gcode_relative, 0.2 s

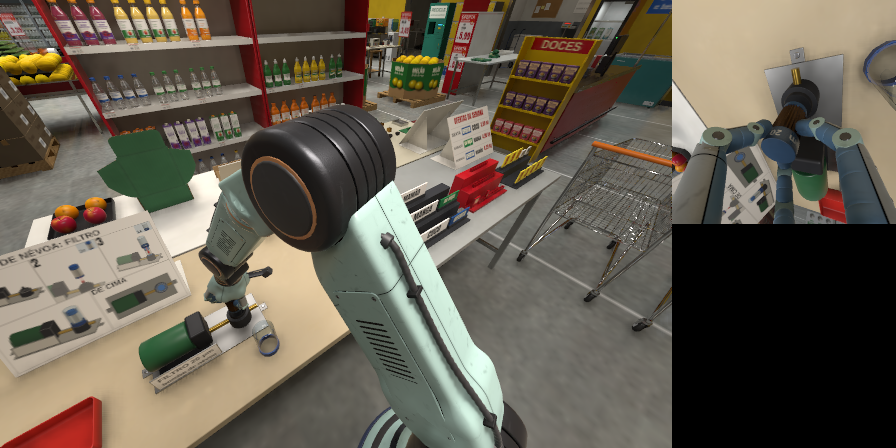R 520 162 128, 36 11 -93, -70 69 -20, 32, tips 0 -24 146, 20 12 146, -21 13 146. Base. Camera 38 160 718, 61 -45 -65, -59 -81 0

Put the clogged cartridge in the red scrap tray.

G91 G1 X-1.0 Y5.5 Z21.7 A-0.1 B0.0 C0.3 S16.9
M100 (thumb) 0.0 1.0 -0.5
M100 (index) -2.5 -1.4 -2.4
M100 (middle) 2.0 -1.4 -2.0
